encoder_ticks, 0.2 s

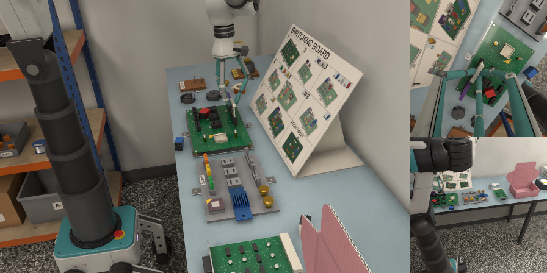R joints 88 19 -119 77 -89 66 58, 541 -50 72, 2 -10 -99, -100 -2 -2, 4, tips 0 -13 198, 4 5 198, -5 5 198. Torso joints 487. Base. Camera 389 -1090 616, 5 84 -53, 99 -12 -9
3054,2259,698,2924,1032,2797,2713,4,0,-13,198,4,5,198,-5,5,198,487,0,0,2048

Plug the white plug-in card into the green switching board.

3043,2293,710,2936,1039,2766,2687,7,0,4,193,-11,-7,190,11,-7,190,487,0,0,2048
